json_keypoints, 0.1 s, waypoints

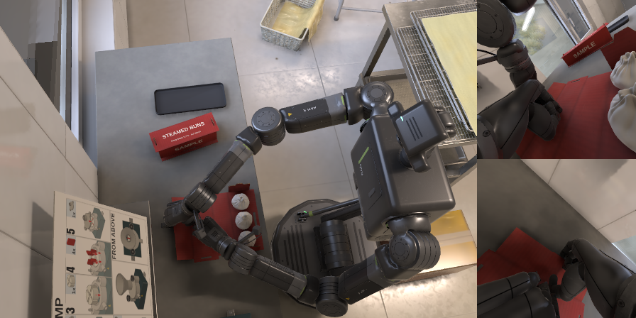R 637 13 8, -12 -1 -99, 99 5 -12, 19, tips 19 23 106, 17 71 107, 6 44 74, -10 40 66, -21 39 60. L 561 22 11, 32 -35 -88, -59 66 -47, 0, tips 21 -44 81, 17 -48 125, 6 -44 75, -10 -40 67, -22 -39 60. Base. Camera 519 437 1443, -6 -41 -91, -100 9 3
{"right": {"points": [650.6, 13.6, 127.5, 617.5, 11.9, 10.6, 656.0, 13.9, 6.1], "thumb": [18.5, 23.3, 106.1], "index": [16.8, 70.6, 107.3], "middle": [6.1, 43.7, 74.3], "ring": [-9.8, 40.3, 66.2], "little": [-20.8, 39.1, 59.7]}, "left": {"points": [522.4, 64.2, 116.8, 554.7, 28.3, 6.4, 566.4, 15.2, 15.9], "thumb": [20.6, -43.6, 80.7], "index": [17.1, -48.3, 124.5], "middle": [6.0, -44.0, 74.8], "ring": [-10.1, -40.3, 66.5], "little": [-22.4, -38.6, 59.8]}, "base": [0.0, 0.0, 0.000]}

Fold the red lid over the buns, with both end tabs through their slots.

{"right": {"points": [650.8, 14.3, 124.6, 618.4, 12.4, 7.5, 656.5, 14.4, 3.2], "thumb": [17.5, 23.3, 106.1], "index": [16.1, 69.8, 107.6], "middle": [7.1, 43.6, 74.2], "ring": [-9.8, 39.4, 66.1], "little": [-20.5, 39.1, 59.8]}, "left": {"points": [501.5, 67.4, 145.8, 533.9, 31.4, 35.6, 545.6, 18.3, 45.1], "thumb": [20.6, -43.7, 80.7], "index": [16.5, -47.9, 123.6], "middle": [6.1, -44.2, 74.1], "ring": [-9.9, -40.3, 66.7], "little": [-22.3, -38.9, 60.0]}, "base": [0.1, 0.0, 0.000]}
